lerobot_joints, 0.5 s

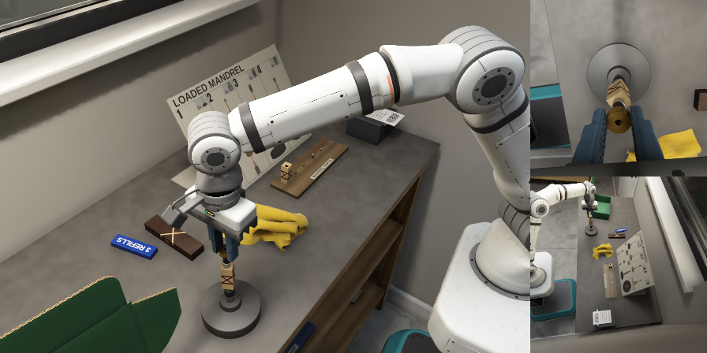R joints -42 32 76 0 72 135, 511 405 192, 0 -1 -100, 100 -6 0, 23. Torso joints 465. Camera 190 775 752, 42 -65 -63, -84 -54 0
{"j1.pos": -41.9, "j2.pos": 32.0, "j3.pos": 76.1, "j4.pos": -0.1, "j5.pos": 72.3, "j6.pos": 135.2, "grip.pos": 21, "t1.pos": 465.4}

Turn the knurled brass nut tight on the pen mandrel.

{"j1.pos": -42.0, "j2.pos": 31.9, "j3.pos": 76.4, "j4.pos": -0.4, "j5.pos": 71.8, "j6.pos": 158.5, "grip.pos": 0, "t1.pos": 465.3}
